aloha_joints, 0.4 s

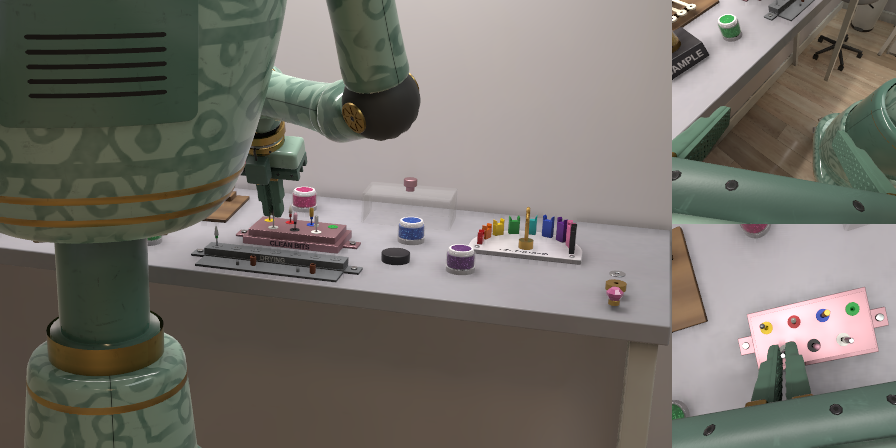R joints 8 19 -25 90 28 -89 82, 430 -267 56, 34 -19 -92, -49 -87 0, 6. L joints 7 36 -38 84 107 -59 94, 334 148 61, 9 -77 -63, -98 5 -20, 110. Torso joints 517. Base. Camera -1160 29 554, 92 -23 -31, -24 -97 2
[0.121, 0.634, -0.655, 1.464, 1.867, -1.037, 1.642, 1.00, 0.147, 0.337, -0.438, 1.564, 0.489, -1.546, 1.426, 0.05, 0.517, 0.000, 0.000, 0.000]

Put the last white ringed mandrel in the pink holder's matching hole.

[0.121, 0.634, -0.655, 1.464, 1.867, -1.037, 1.642, 1.00, 0.150, 0.334, -0.449, 1.528, 0.469, -1.506, 1.420, 0.00, 0.517, 0.000, 0.000, 0.000]
